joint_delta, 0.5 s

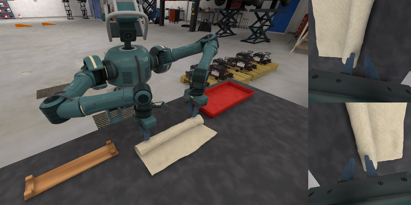R joints 90 37 -80 102 -88 99 -25, 451 -140 66, 0 1 -100, 100 -1 0, 26. L joints 120 33 -119 102 -67 74 -31, 452 140 65, 0 0 -100, -100 0 0, 26. Torso joints 244. Base. Camera 818 -335 525, -69 45 -57, 54 84 1

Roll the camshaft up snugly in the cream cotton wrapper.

R496508501523503499515500 L503508499523497497515500
